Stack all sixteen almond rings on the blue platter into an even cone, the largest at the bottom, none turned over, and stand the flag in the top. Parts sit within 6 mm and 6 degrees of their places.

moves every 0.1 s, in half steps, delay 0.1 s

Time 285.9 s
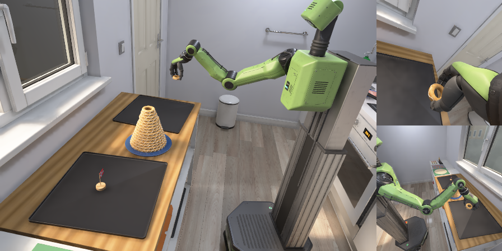C529 R492625624499600501430499572046t515514624i521575625m505575626r487570622e572617602

B500500564
R500500498 B500500570
R500500498 B500500573
B500500574
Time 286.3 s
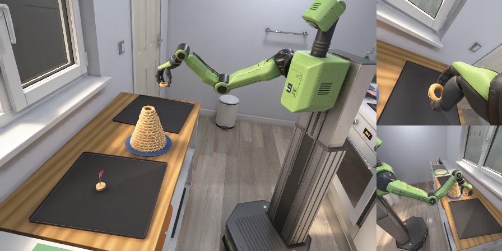C529 R474625589499600501417499556046t515514624i521575625m505575626r487570622e558618585

B500500572
B500500568
B500500562
B500500553
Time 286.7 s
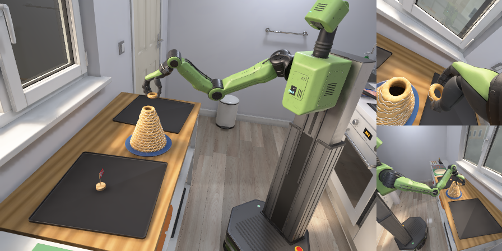C529 R464625549499600501407499537046t515514624i521575625m505575626r487570622e547618563

Rt502509499m500495498 B500500542
B500500529
R502498502 B500500516
R501498504
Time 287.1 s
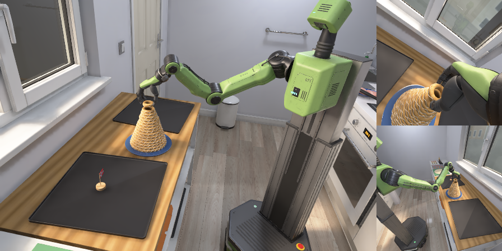C529 R462625527499600501403499526046t516514624i521575625m504575625r487570622e542618548

R499500504
hold
Rt499510499m500496499
hold
